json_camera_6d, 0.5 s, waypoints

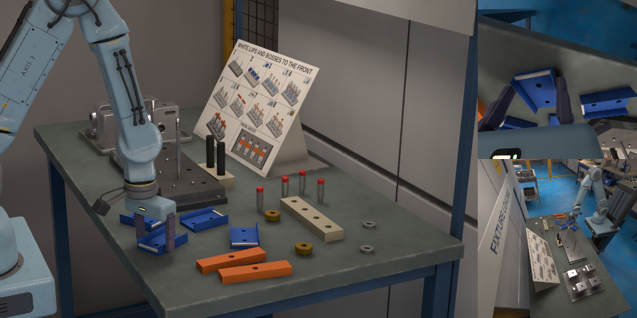R -194 152 1607, 0 94 34, -79 -21 58, 69. Base. Camera 707, 0 -94 -33
{"arm": {"position": [-0.194, 0.152, 1.607], "rotation": [-0.611, 0.267, -0.745, -0.792, -0.206, 0.575], "gripper": 0.069}, "base": [0.000, 0.000, 0.000]}

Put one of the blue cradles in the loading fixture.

{"arm": {"position": [-0.192, 0.163, 1.610], "rotation": [-0.611, 0.268, -0.745, -0.791, -0.205, 0.576], "gripper": 0.069}, "base": [0.000, 0.000, 0.000]}
